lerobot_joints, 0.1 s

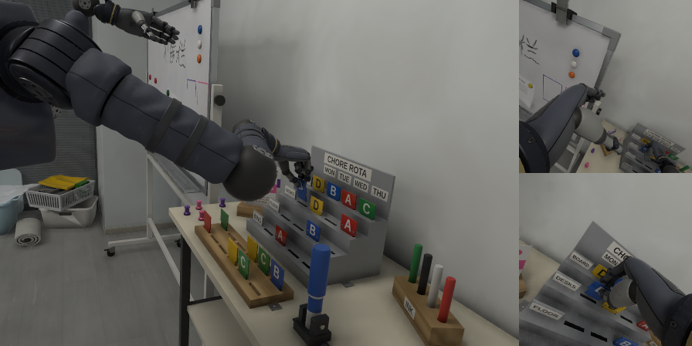R joints 48 45 -56 96 4 -76 77, 664 -336 172, 35 -21 -91, 78 -47 41, 0, tips 15 40 124, 24 53 125, 7 53 125, -10 42 56, -22 41 51. L joints 62 23 -12 111 52 -87 72, 580 111 539, 25 -83 -49, -97 -20 -15, 96, tips 15 12 123, 21 -106 124, 4 -106 125, -13 -107 122, -28 -104 102. Torso joints 749. Base. Camera -267 -816 468, 81 53 -26, 56 -82 7
{"right_j1.pos": 48.1, "right_j2.pos": 45.2, "right_j3.pos": -55.7, "right_j4.pos": 95.5, "right_j5.pos": 3.6, "right_j6.pos": -75.9, "right_j7.pos": 77.1, "right_grip.pos": 0, "right_thumb_x.pos": 14.9, "right_thumb_y.pos": 39.7, "right_thumb_z.pos": 123.7, "right_index_x.pos": 24.0, "right_index_y.pos": 52.6, "right_index_z.pos": 125.2, "right_middle_x.pos": 6.7, "right_middle_y.pos": 53.0, "right_middle_z.pos": 124.6, "right_ring_x.pos": -10.0, "right_ring_y.pos": 42.5, "right_ring_z.pos": 55.9, "right_little_x.pos": -21.6, "right_little_y.pos": 41.4, "right_little_z.pos": 50.7, "left_j1.pos": 61.6, "left_j2.pos": 23.4, "left_j3.pos": -11.7, "left_j4.pos": 111.3, "left_j5.pos": 52.4, "left_j6.pos": -86.7, "left_j7.pos": 72.4, "left_grip.pos": 100, "left_thumb_x.pos": 15.0, "left_thumb_y.pos": 12.0, "left_thumb_z.pos": 123.1, "left_index_x.pos": 21.1, "left_index_y.pos": -105.6, "left_index_z.pos": 124.2, "left_middle_x.pos": 4.0, "left_middle_y.pos": -106.2, "left_middle_z.pos": 125.3, "left_ring_x.pos": -12.6, "left_ring_y.pos": -106.9, "left_ring_z.pos": 121.5, "left_little_x.pos": -28.1, "left_little_y.pos": -104.4, "left_little_z.pos": 102.2, "t1.pos": 748.7, "forward.pos": 0.0, "left.pos": 0.0, "turn_left.pos": 0.0}

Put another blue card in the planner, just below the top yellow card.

{"right_j1.pos": 47.8, "right_j2.pos": 44.9, "right_j3.pos": -55.9, "right_j4.pos": 95.0, "right_j5.pos": 3.0, "right_j6.pos": -75.4, "right_j7.pos": 77.4, "right_grip.pos": 0, "right_thumb_x.pos": 15.9, "right_thumb_y.pos": 49.5, "right_thumb_z.pos": 120.5, "right_index_x.pos": 22.5, "right_index_y.pos": 48.4, "right_index_z.pos": 123.7, "right_middle_x.pos": 6.1, "right_middle_y.pos": 48.8, "right_middle_z.pos": 122.6, "right_ring_x.pos": -10.1, "right_ring_y.pos": 42.7, "right_ring_z.pos": 55.6, "right_little_x.pos": -21.2, "right_little_y.pos": 41.5, "right_little_z.pos": 50.6, "left_j1.pos": 61.6, "left_j2.pos": 23.4, "left_j3.pos": -11.7, "left_j4.pos": 111.3, "left_j5.pos": 52.4, "left_j6.pos": -86.7, "left_j7.pos": 72.4, "left_grip.pos": 100, "left_thumb_x.pos": 15.0, "left_thumb_y.pos": 12.0, "left_thumb_z.pos": 123.1, "left_index_x.pos": 21.1, "left_index_y.pos": -105.6, "left_index_z.pos": 124.2, "left_middle_x.pos": 4.0, "left_middle_y.pos": -106.2, "left_middle_z.pos": 125.3, "left_ring_x.pos": -12.6, "left_ring_y.pos": -106.9, "left_ring_z.pos": 121.5, "left_little_x.pos": -28.2, "left_little_y.pos": -104.4, "left_little_z.pos": 102.2, "t1.pos": 748.6, "forward.pos": 0.0, "left.pos": 0.0, "turn_left.pos": 0.0}
